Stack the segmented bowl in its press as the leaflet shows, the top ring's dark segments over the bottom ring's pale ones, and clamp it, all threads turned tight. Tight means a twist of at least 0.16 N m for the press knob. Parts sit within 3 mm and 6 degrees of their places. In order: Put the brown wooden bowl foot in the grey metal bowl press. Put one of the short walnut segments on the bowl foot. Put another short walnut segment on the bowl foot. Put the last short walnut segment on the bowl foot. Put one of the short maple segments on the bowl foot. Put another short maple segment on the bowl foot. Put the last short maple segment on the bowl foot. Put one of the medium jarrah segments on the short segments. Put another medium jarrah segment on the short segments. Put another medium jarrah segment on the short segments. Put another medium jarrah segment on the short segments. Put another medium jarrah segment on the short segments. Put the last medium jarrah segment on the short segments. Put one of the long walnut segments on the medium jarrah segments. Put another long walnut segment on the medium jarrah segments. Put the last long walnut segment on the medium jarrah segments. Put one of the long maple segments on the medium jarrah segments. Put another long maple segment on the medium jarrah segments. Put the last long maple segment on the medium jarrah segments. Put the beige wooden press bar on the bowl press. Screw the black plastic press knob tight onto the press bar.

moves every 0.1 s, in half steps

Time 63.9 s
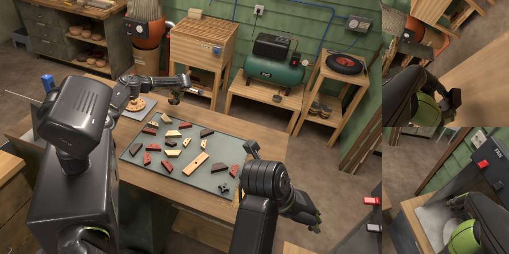C542 R564638329499600500598501519096t515488623i521606624m504606625r487607622l472604602e517625260 L492725556465594501487497401009t515471624i515437625m507455563r490458556l478459551e442660489

L413454533501574499500
L413468524501578499500
L420480512501572499500
L429488504501566499500e416464481
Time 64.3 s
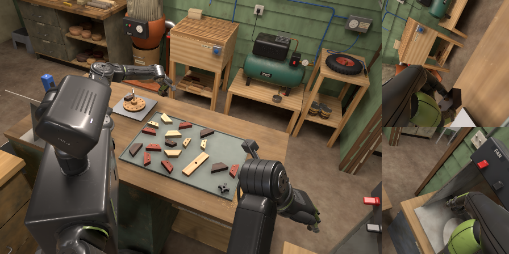C542 R563638329499600500598501519096t515488623i521606624m504606625r487607622l472604602e517625260 L476719563470594518442497419009t515470624i515437625m507455563r490457556l478458551e416648488

L435494498501560499500
L439498494500552497500
L439500491501546499500
L439502488501546499500e448518480
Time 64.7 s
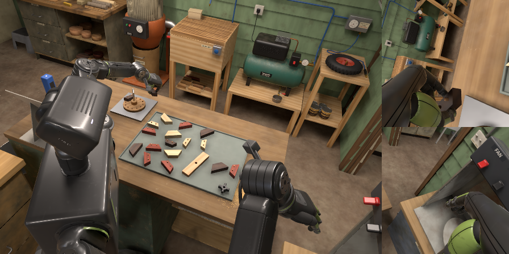C542 R564638329499600500598501519096t515488623i521606624m504606625r487607622l472604602e517625261 L463718563481594529413498450009t515470624i515437625m507455563r490457556l478458551e403644484

L438516484500546500500e450544482
Re500500500 L438530478499546499500e460550480
L457540483500534497500
L482544492501516499500
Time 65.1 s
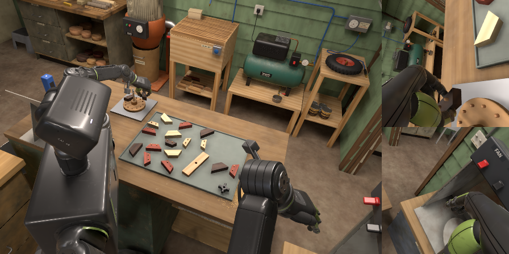C542 R564638329499600500598501519096t515488623i521606624m504606625r487607622l472604602e517625261 L450724560494594534402500482009t515470624i515437625m507455563r490457556l478458551e394653479

L499530496
hold
L500498497
hold
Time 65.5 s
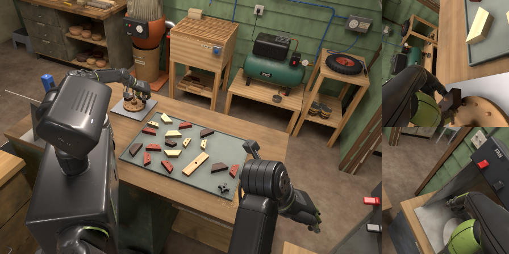C542 R564638329499600500598501519096t515488623i521606624m504606625r487607622l472604602e517625261 L450729559494594534401500484009t515470624i515437625m507455563r490457556l478458551e395655480

hold
L494498497
L490502495500500497500
L489504494
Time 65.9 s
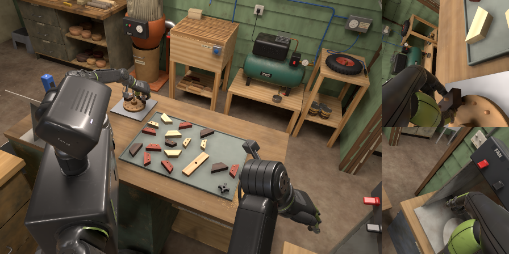C542 R564638329499600500598501519096t515488623i521606624m504606625r487607622l472604602e517625261 L449729559494594534401500484009t515470624i515437625m507455563r490457556l478458551e395655479

L489502494500500497500
L492502494500502497500
L493502496
L496502498501500499500
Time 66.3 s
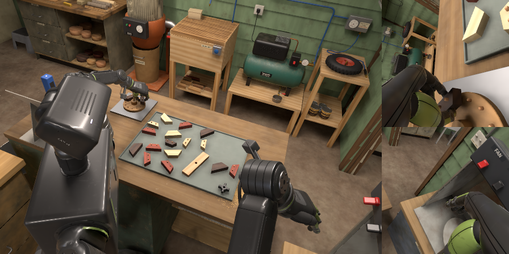C542 R564638329499600500598501519096t515488623i521606624m504606625r487607622l472604602e517625261 L447730559497594534401502485009t515470624i515437625m507455563r490457556l478458551e393657479

L499502501
L501502501
L501504499
L497506497
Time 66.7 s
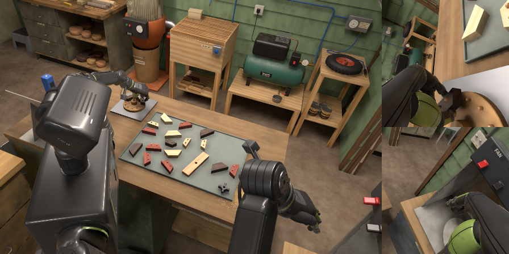C542 R564638329499600500598501519096t515488623i521606624m504606625r487607622l472604602e517625261 L447731559497594535401503485009t515470624i515437625m507455563r490457556l478458551e394658479

L497506497
L497506497
hold
L499500496
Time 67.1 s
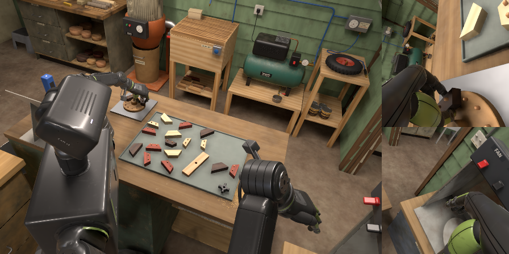C542 R564638329499600500598501519096t515488623i521606624m504606625r487607622l472604602e517625261 L447733559497594535401503484009t515470624i515437625m507455563r490457556l478458551e394659479

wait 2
Lt501488497i502514496
Lt501495499i501506499
L499498499t500501500i500499500
Lt500503500i500497500
Lt500504500i500496500
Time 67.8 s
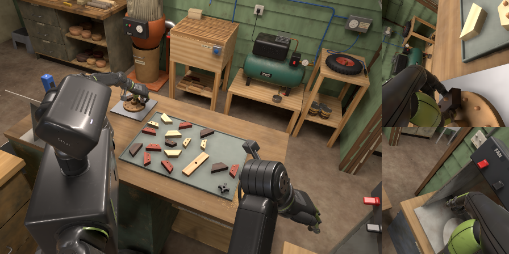C542 R564638329499600500598501519096t515488623i521606624m504606625r487607622l472604602e517625261 L447733559497594535401503484012t515472624i515434625m507455563r490457556l478458551e394659479

hold
hold
L497498497t500504500
hold
Lt500505501
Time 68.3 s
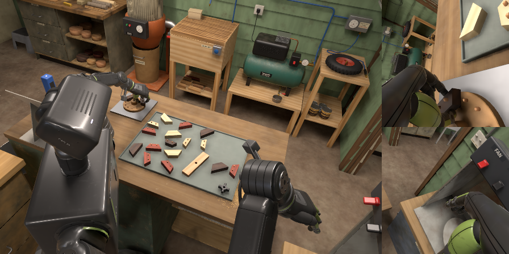C542 R564638329499600500598501519096t515488623i521606624m504606625r487607622l472604602e517625261 L448733559497594535401502484014t515473623i515432625m507455563r490457556l478458551e394659479

L497494497t500505501
L497480497t500505501
L497462497t499505501
L499442499t499504500
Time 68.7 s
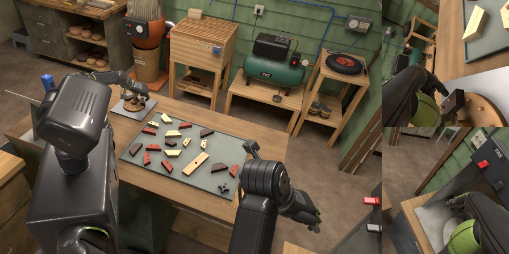C542 R564638330499600500598501519096t515488623i521606624m504606625r487607622l472604602e517625261 L447730559497594535401502484018t515477624i515432625m507455563r490457556l478458551e393657479

L500426497t499500500m500501503r500501502l500501501
L500406497t500498500i500499500m500500506r500503504l501503503
L503390497i500498500m500500506r500501505l500501504
L529404475499518499500m500499504r500501503l500501503
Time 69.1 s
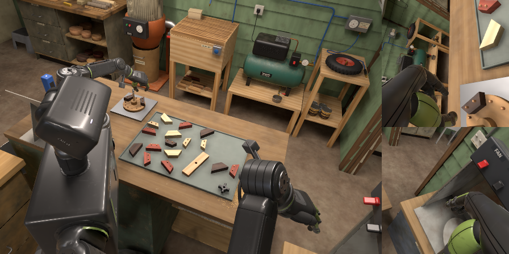C542 R564638329499600500598501519096t515488623i521606624m504606625r487607622l472604602e517625261 L447714559497594535401502484018t515477624i515431625m507456567r490459559l478460553e390649477

L564434448499540499500m500500502r500500502l500501505
L586466427500554497500m500500502r500500502
L592488413500562497500t500501500m500500502r500500502l501500504
L590500404499568496500m500500502r500500502
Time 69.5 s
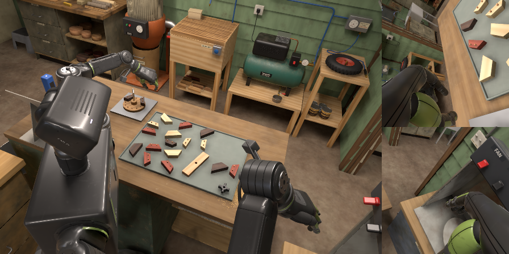C542 R564638329499600500598501519096t515488623i521606624m504606625r487607622l472604602e517625261 L462702547509594534401504515018t515476624i515430625m507456571r490459562l478461558e391650478

L582506400497568497500m500500502r500500502
L574512395497572497500r500500502
L565516391497576497500m499500502
L554522391497578497500r500501501
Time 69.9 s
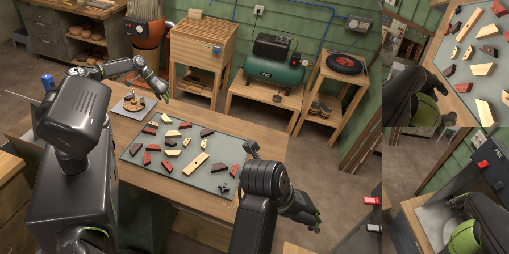C542 R564638329499600500598501519096t515488623i521606624m504606625r487607622l472604602e517625261 L481704522528594522427506568019t515477624i515430625m506456573r490459565l479461560e398652481

L543526394496578498500m500501501r500501501
L531530399496580498500
L522534407494578500500
L512540420494578500500
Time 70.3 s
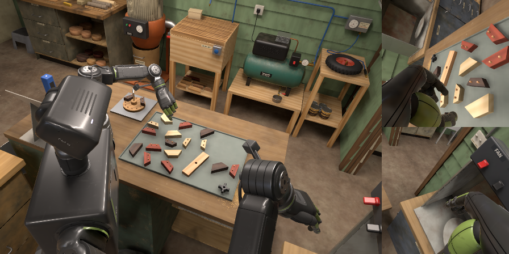C542 R564638329499600500598501519096t515488623i521606624m504606625r487607622l472604602e517625261 L489710503535594503471508595019t515477624i515430625m506457574r490460566l479461560e409652486

L505546432494576500500
L499550446496568501500
L495554460497558500500
L495554474497542500500
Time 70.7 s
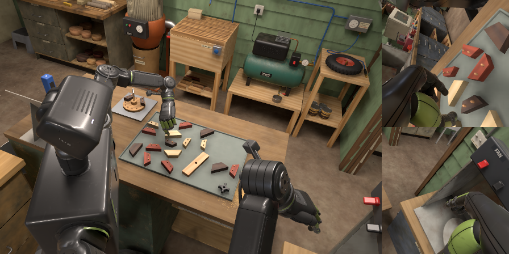C542 R564638329499600500598501519096t515488623i521606624m504606625r487607622l472604602e517625261 L490721488530593481523512597018t515477624i515430625m506457574r490460566l479461560e425652489

L496552487500526500500
L497532494501512501500
L497510497
hold
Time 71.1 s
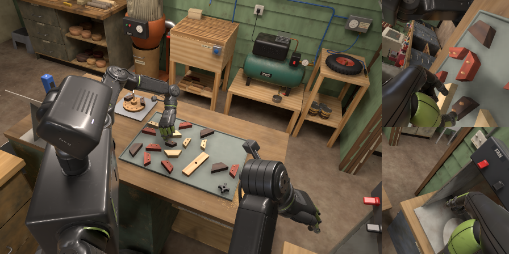C542 R564638329499600500598501519096t515488623i521606624m504606625r487607622l472604602e517625261 L489730486526593476540513591018t515477624i515430625m506457574r490460566l479461560e431653490

hold
L499516499501502499500
L501534499501504499500
L501538499
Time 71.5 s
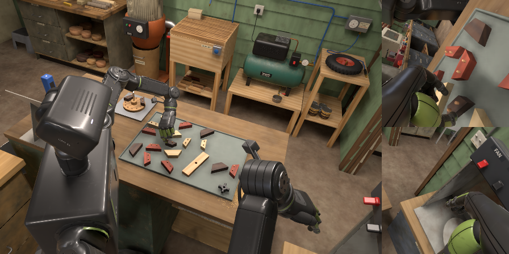C542 R564638329499600500598501519096t515488623i521606624m504606625r487607622l472604602e517625261 L489734486526593476541512590018t515477624i515430625m506457574r490460566l479461560e433654490

L500532497t501495500i500505500
L499518499
L499504499t500496500i500505500
Lt500496500i500505500
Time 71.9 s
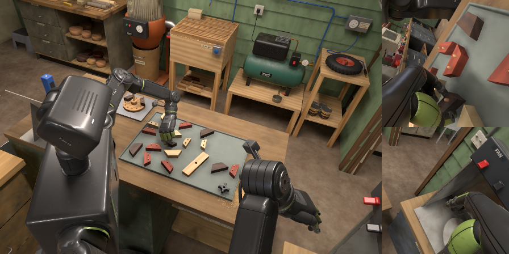C542 R564638329499600500598501519096t515488623i521606624m504606625r487607622l472604602e517625261 L489739486526593476541512590012t515472624i515434626m506457574r490460566l479461560e436656490

Li500505500
Lt500498499i500503499
L499498499t500492498i501509497m500500498r500499498l500500498
Lt501485496i502515495m500500497r500500497
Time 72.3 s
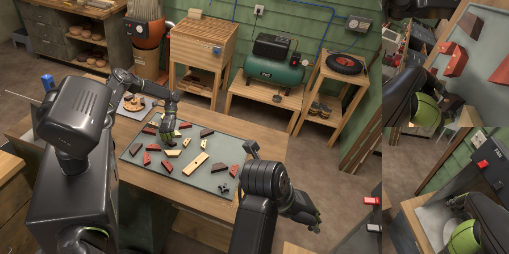C542 R564638329499600500598501519096t515488623i521606624m504606625r487607622l472604602e517625261 L489739486526593476541512590010t515472624i515437625m506457574r490460565l479461559e436656490

L497494497t502483495i503515495m500500497r500500497l501500497
L497480497t502482495i503516495m500500497r500500497
L499460499m500500497r500500497l501499497
L501440499500496500500m500500497r500500497
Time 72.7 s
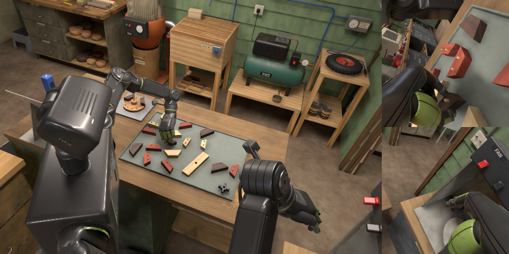C542 R564638329499600500598501519096t515488623i521606624m504606625r487607622l472604602e517625261 L489735486526593476541512590008t515470624i516437625m507457570r490460561l479460556e434655490

L504426496500486500500m500500497r500500497l500500498
L517424498499464499500m500500497r500499497l500500498
L530428499499442499500
L534440509500430500500m500500497r499499498l500499498
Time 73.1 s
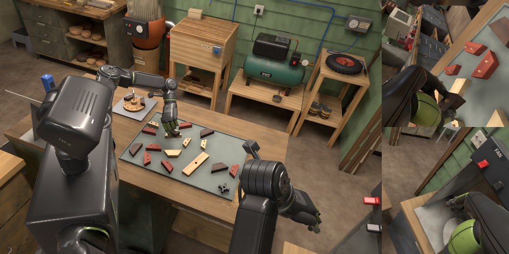C542 R564638329499600500598501519096t515488623i521606624m504606625r487607622l472604602e517625261 L493722486531593481523512597008t515470624i516437625m507456566r491459558l479460553e423652489

L532450519500426500500
L527458532499424499500e445502486
L520464542499424499500m500499499r500499499l500499499e447504484
L511468553500424500500e448504483
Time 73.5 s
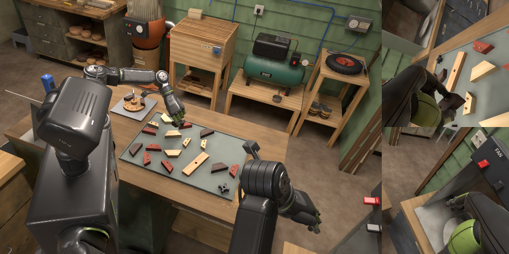C542 R564638329499600500598501519096t515488623i521606624m504606625r487607622l472604602e517625261 L500711494536593503462512592009t515470624i516437625m507456564r490459557l478459552e411652487

L503470561500424500500e451500483
L491474566501424499500
L481476570501424499500
L468478574501422499500
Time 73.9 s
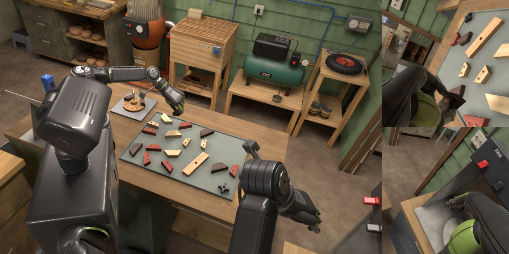C542 R564638329499600500598501519096t515488623i521606624m504606625r487607622l472604602e517625261 L499705510528593522418512556009t515470624i516437625m507456563r490458556l478458551e400651483

L455478575500424500500
L441480575500424500500
L431484573500424500500e465464478
L420484570501422499500e465460475
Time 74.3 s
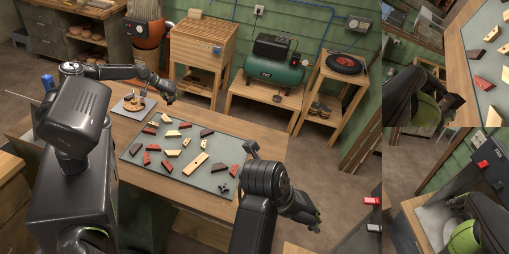C542 R564638329499600500598501519096t515488623i521606624m504606625r487607622l472604602e517625261 L487702527512594533401512503009t515470624i516437625m507456563r490458556l478458551e392644478

L409486567501422499500
L397488557500424500500
L387492549499424501500e465488472
L381494541500422503500e463504472
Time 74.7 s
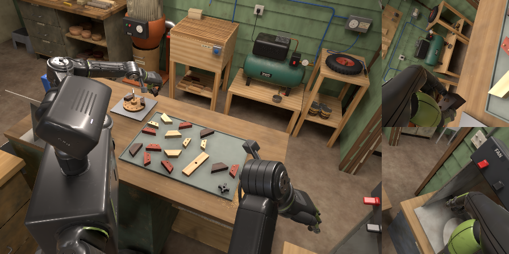C542 R564638329499600500598501519096t515488623i521606624m504606625r487607622l472604602e517625261 L468700539495594535411512455009t515470624i516437625m507456563r490458556l478458551e385638472

L377498530501424501500e467508474
L375504519501426501500e471504475
L381518508499432501500e474510478
L417552499499452501500e492514494
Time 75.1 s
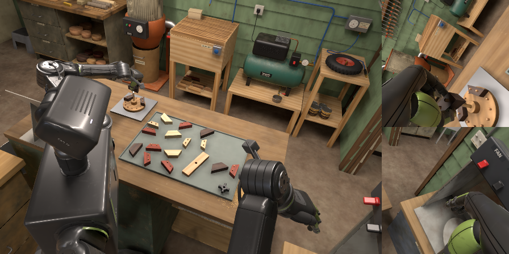C542 R564638329499600500598501519096t515488623i521606624m504606625r487607622l472604602e517625261 L438701545476594526453512413009t515470624i516437625m507456563r490458556l478458551e378639466

L453588497500472503500e507524510
L483600497500488503500e516534520
L497588497500496500500t503483495m500499499r500499500
L500572497
